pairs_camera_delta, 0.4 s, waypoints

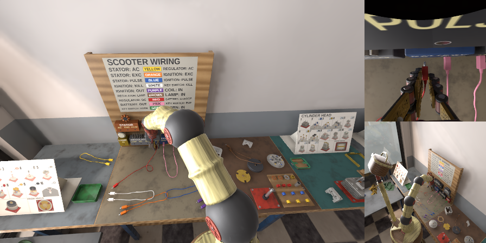R -179 173 981, -1 61 80, 100 -5 5, 11. Base. Camera 863, 0 -76 -65

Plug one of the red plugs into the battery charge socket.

position x=-1 y=-15 z=+17 rotation rx=+1.0 ry=-0.2 rz=-0.1 grip=-11 | base forward=+0 left=+0 turn_left=+0.0
